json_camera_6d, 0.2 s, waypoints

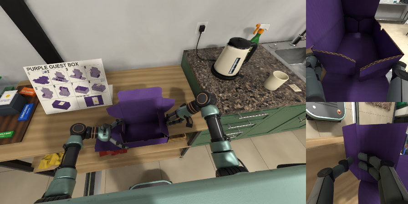R 88 113 710, -62 53 58, -77 -27 -57, 9, tips 0 -16 145, 12 10 144, -12 10 144. L -149 172 728, 91 10 40, 16 80 -58, 126, tips 0 82 141, 12 -82 140, -12 -82 142. Base. Head -7 54. Camera 1532, 0 -59 -81
{"right": {"position": [0.088, 0.113, 0.710], "rotation": [0.142, 0.804, -0.577, -0.774, -0.273, -0.571], "gripper": 0.009, "thumb": [0.000, -0.016, 0.145], "index": [0.012, 0.010, 0.144], "middle": [-0.012, 0.010, 0.144]}, "left": {"position": [-0.149, 0.172, 0.728], "rotation": [0.376, -0.589, -0.715, 0.163, 0.802, -0.575], "gripper": 0.126, "thumb": [0.000, 0.082, 0.141], "index": [0.012, -0.082, 0.140], "middle": [-0.012, -0.082, 0.142]}, "base": [0.000, 0.000, 0.000], "head": [-0.121, 0.942]}

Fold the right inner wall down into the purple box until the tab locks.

{"right": {"position": [0.075, 0.119, 0.714], "rotation": [0.142, 0.802, -0.581, -0.771, -0.278, -0.573], "gripper": 0.035, "thumb": [0.000, -0.016, 0.145], "index": [0.012, 0.036, 0.151], "middle": [-0.012, 0.036, 0.151]}, "left": {"position": [-0.141, 0.169, 0.729], "rotation": [0.368, -0.594, -0.715, 0.167, 0.799, -0.578], "gripper": 0.126, "thumb": [0.000, 0.062, 0.149], "index": [0.012, -0.075, 0.144], "middle": [-0.012, -0.061, 0.151]}, "base": [0.000, 0.000, 0.000], "head": [-0.122, 0.942]}
